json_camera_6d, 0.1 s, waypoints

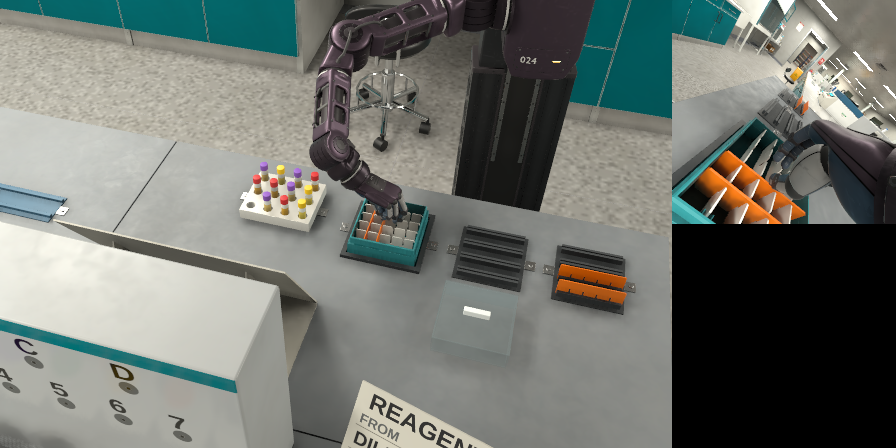R 113 -17 1538, 17 72 67, 94 8 -33, 13, tips 12 26 104, 20 52 105, 5 52 106, -8 34 56, -18 33 50. Base. Camera 1158, -1 -70 -72
{"arm": {"position": [0.113, -0.017, 1.538], "rotation": [0.289, -0.688, 0.666, 0.942, 0.080, -0.326], "gripper": 0.013, "thumb": [0.012, 0.026, 0.104], "index": [0.020, 0.052, 0.105], "middle": [0.005, 0.052, 0.106], "ring": [-0.008, 0.034, 0.056], "little": [-0.018, 0.033, 0.050]}, "base": [0.000, 0.000, 0.000]}

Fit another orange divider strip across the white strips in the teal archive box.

{"arm": {"position": [0.162, -0.012, 1.518], "rotation": [0.387, -0.670, 0.634, 0.908, 0.157, -0.388], "gripper": 0.013, "thumb": [0.012, 0.027, 0.104], "index": [0.020, 0.052, 0.105], "middle": [0.005, 0.053, 0.106], "ring": [-0.008, 0.034, 0.055], "little": [-0.018, 0.033, 0.049]}, "base": [0.000, 0.000, 0.000]}
